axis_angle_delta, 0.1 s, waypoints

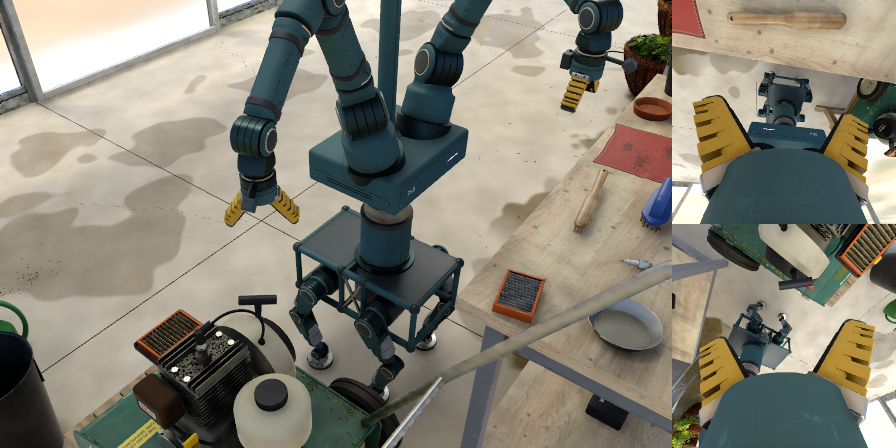R 132 -608 1065, 0 1 -100, -74 -67 0, 87. L 489 76 1168, 0 0 -100, 0 -100 0, 87. Camera 857 -1267 1819, -50 61 -62, 78 63 -1

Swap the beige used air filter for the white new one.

right position: -4.0 -4.7 -3.5; rotation: -0.04 0.00 -1.00 16.5
left position: -0.1 0.2 0.0; rotation: 0.76 0.63 -0.15 0.2; gripper: 8.7
